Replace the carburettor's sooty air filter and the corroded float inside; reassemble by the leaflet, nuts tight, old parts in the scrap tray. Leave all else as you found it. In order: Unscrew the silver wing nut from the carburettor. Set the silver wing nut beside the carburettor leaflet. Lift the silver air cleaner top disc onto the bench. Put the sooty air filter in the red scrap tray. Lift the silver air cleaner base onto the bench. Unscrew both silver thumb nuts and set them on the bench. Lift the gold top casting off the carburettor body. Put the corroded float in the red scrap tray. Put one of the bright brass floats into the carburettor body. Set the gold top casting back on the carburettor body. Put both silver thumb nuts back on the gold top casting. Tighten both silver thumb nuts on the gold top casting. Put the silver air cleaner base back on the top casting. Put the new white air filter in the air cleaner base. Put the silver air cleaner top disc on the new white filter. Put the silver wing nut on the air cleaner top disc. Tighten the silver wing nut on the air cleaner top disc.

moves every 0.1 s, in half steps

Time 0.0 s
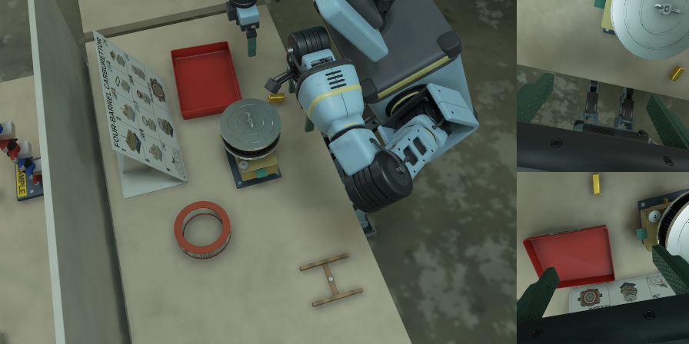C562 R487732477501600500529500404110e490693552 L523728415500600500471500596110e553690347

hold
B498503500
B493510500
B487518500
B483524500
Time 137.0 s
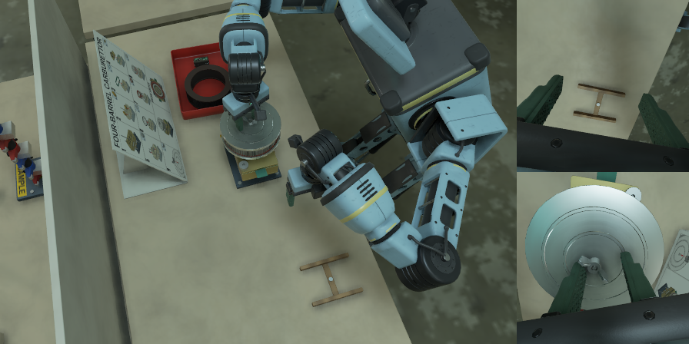C562 R489756424502600501422502438042e493714499 L529753368501600500596499529090e581722318

R512504511498494499460e497498518
R504502518498500499460
R501500508500502500461
hold
hold
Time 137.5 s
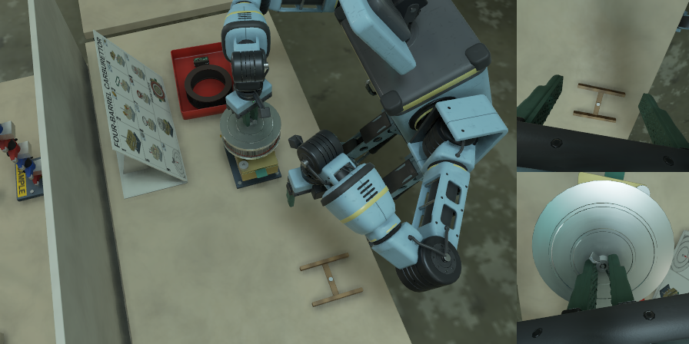C562 R491756426502600501423502436015e492714501 L529753368500600500596500529090e581722318

hold
hold
hold
R498500496500546500500
R498502496500592500500
R498502496500606500500
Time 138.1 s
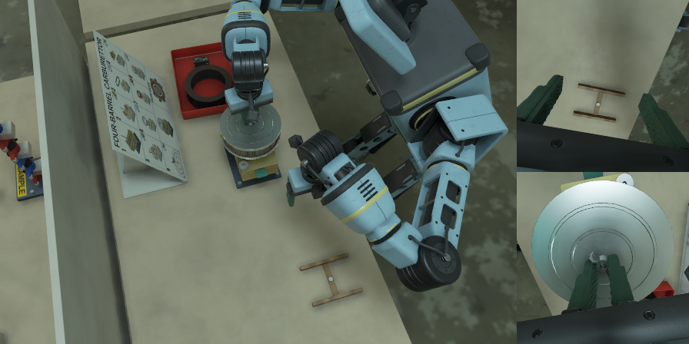C562 R491756426502600501403502474015e493713501 L529753368500600500596500529090e581722318

R497502498500610500500
R497502498500610500500
R497502498500606500500e504480501
R498502496500586500500
R498502496500568500500
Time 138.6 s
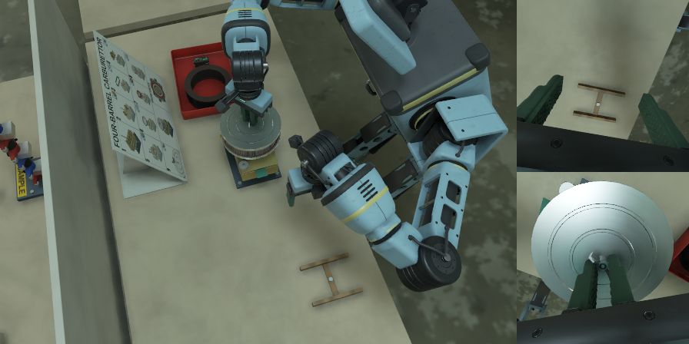C562 R491756426502600500421501561015e493709502 L529753368500600500596500529090e581722317

R497502498500558500500
R497502498502556501500
R497502498502556501500
R497502498500556500500
R497502498499556502500
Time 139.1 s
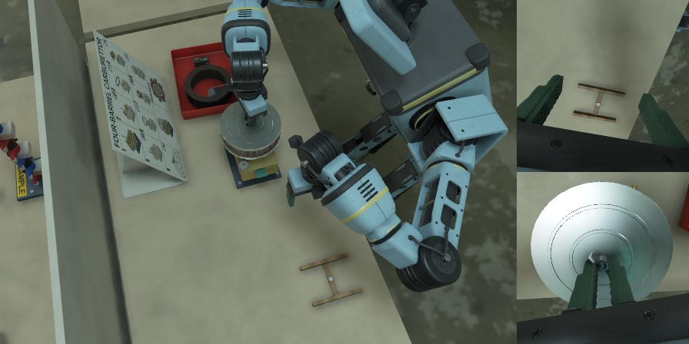C562 R491756426502600501461500592015e494707502 L529753368500600500596500530090e581722317

R497502498499556502500
R497502498500558500500
R498502499502556501500
R498502499502542501500
R498502499500528500500
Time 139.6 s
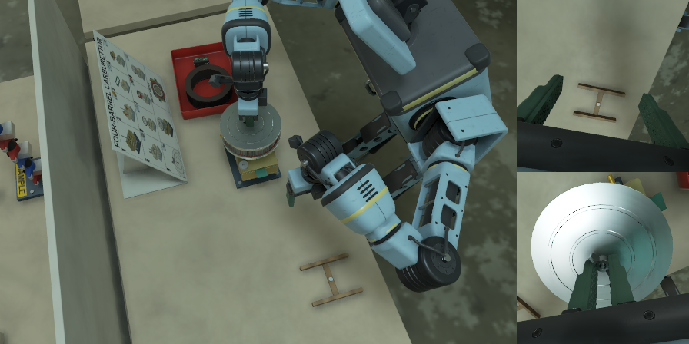C562 R491756426502600501504499600015e494706502 L529753368501600500596499530090e581722317

R498502499500522500500
R498502499500522500500
R498502499500522500500
R500500500500496500500
hold
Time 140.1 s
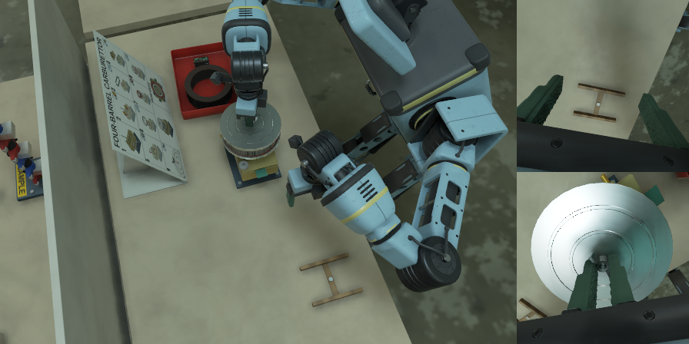C562 R491756426502600501512499599015e495705503 L529753368501600500596499529090e581722317

hold
hold
hold
R500500500500498500537
hold
R500500500500500500500
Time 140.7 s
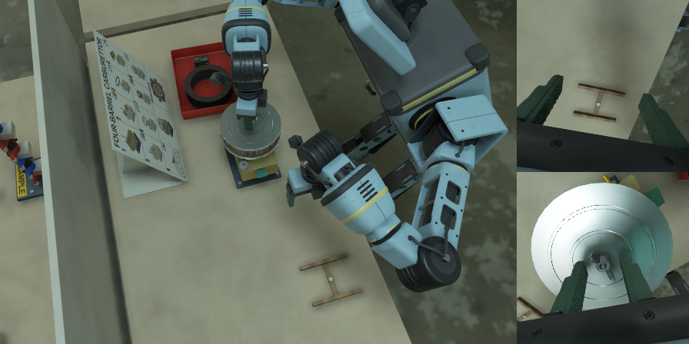C562 R491756426502600501511499599046e495705503 L529753368501600500596499530090e581722317

hold
hold
hold
R499498502500498500538
R500484510500490500500 L499500494
R499470524500480500500 L498502489
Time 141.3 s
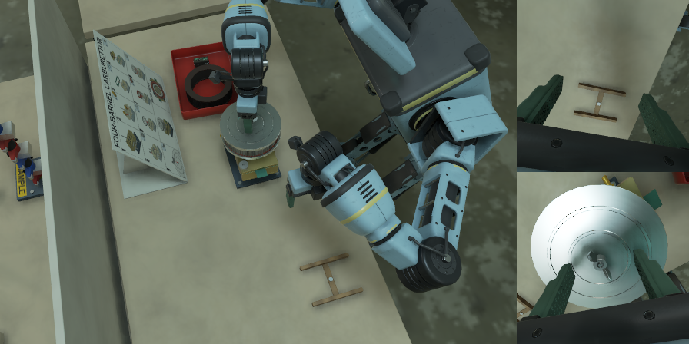C562 R490754427502600501506499600077e495705503 L529753367501600500596499529090e581722317

R500468550500460500500
R499474572498442499500 L500500497
R498488588498430499500
R497502595500424500500
R498506598500422500500
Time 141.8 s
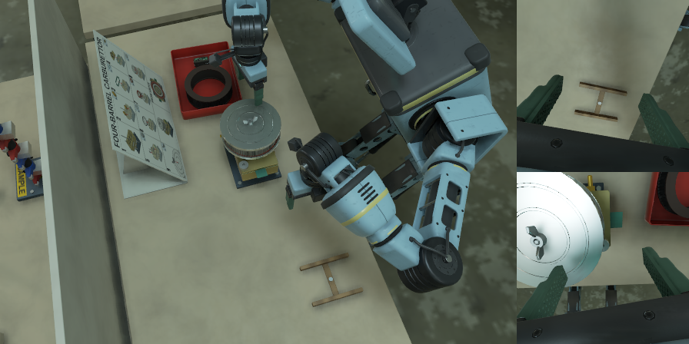C562 R490750449501600500447501585090e493707523 L528753366500600500596499529090e582723317

R498506598500420500500
R499508596500418500500e514522589
R499508596501418498500e519524589
R498508598501420498500e525528588
R498508598500420500500e532526585
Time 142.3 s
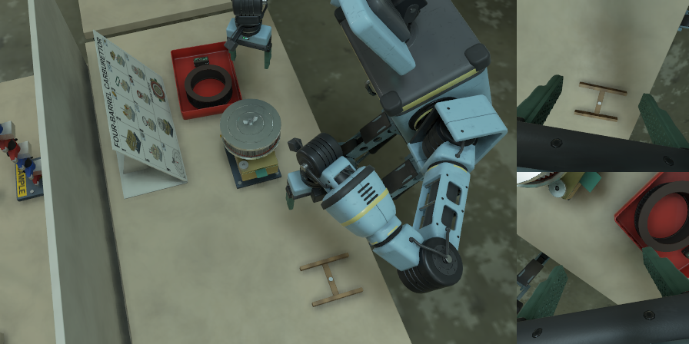C562 R490752476502600500403502524090e498714548 L528753366501600500596499529090e582723317

R498506593500422500500e537524584
R498506588500426500500e540522577
R497504568500442500500
R499504549501460498500
R499502524501478498500
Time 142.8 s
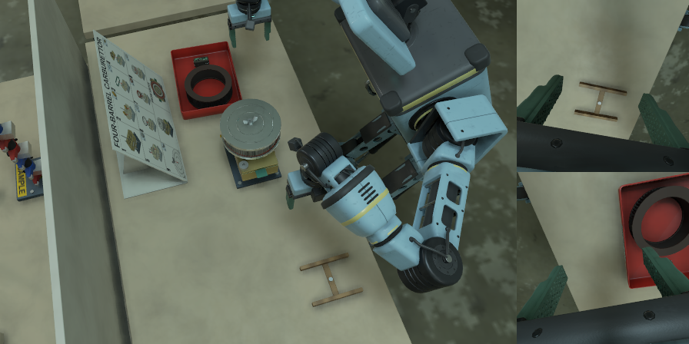C562 R489753495502600500404502472090e507720567 L528753366500600500596499529090e582723317

R500500507
hold
hold
hold
hold
